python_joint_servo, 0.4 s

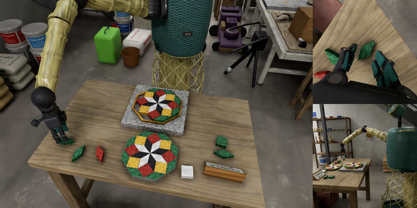R joints 123 45 11 67 141 57 67, 811 -675 64, -1 1 -100, -97 -23 1, 53. Torso joints 635. Base. Camera 1458 -282 852, -72 5 -69, 6 100 1
arm.servo_j([2.142, 0.777, 0.194, 1.176, 2.455, 1.001, 1.162])
arm.gripper.move(0.053)
torso.move(0.635)
base.move(0.000, 0.000, 0.000)

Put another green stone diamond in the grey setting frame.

arm.servo_j([2.132, 0.779, 0.196, 1.175, 2.454, 0.993, 1.162])
